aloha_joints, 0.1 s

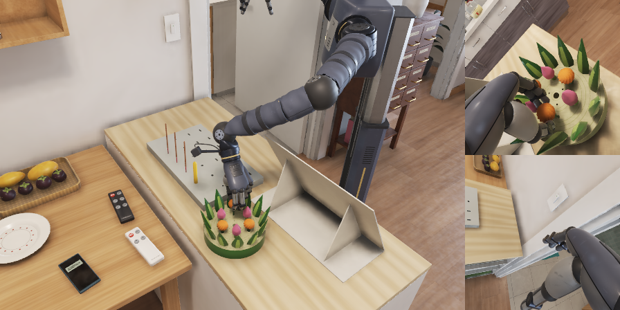R joints 145 56 -112 136 92 -78 78, 402 -181 455, 0 0 -100, 100 0 0, 96, tips 15 -12 123, 21 106 124, 4 106 125, -13 107 122, -28 104 102. L joints 80 65 -113 75 66 -83 137, 449 586 95, 0 -2 -100, 47 -89 1, 27, tips 15 -25 124, 24 -67 125, 6 -67 126, -10 -41 62, -21 -40 56. Torso joints 820. Base. Camera 412 1485 959, 4 -80 -60, -100 -6 2
[1.391, 1.134, -1.970, 1.315, 1.160, -1.454, 2.394, 0.29, 0.015, -0.025, 0.124, 0.024, -0.067, 0.125, 0.006, -0.067, 0.126, -0.010, -0.041, 0.062, -0.021, -0.040, 0.056, 2.534, 0.974, -1.962, 2.367, 1.607, -1.358, 1.354, 1.00, 0.015, -0.012, 0.123, 0.021, 0.106, 0.124, 0.004, 0.106, 0.125, -0.013, 0.107, 0.122, -0.028, 0.104, 0.102, 0.820, 0.000, 0.000, 0.000]

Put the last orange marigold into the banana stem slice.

[1.383, 1.130, -1.969, 1.308, 1.160, -1.448, 2.396, 0.13, 0.014, -0.029, 0.123, 0.023, -0.065, 0.124, 0.006, -0.064, 0.125, -0.010, -0.041, 0.061, -0.021, -0.040, 0.056, 2.535, 0.974, -1.962, 2.367, 1.607, -1.358, 1.355, 1.00, 0.015, -0.012, 0.123, 0.021, 0.106, 0.124, 0.004, 0.106, 0.125, -0.013, 0.107, 0.122, -0.028, 0.104, 0.102, 0.820, 0.000, 0.000, 0.000]
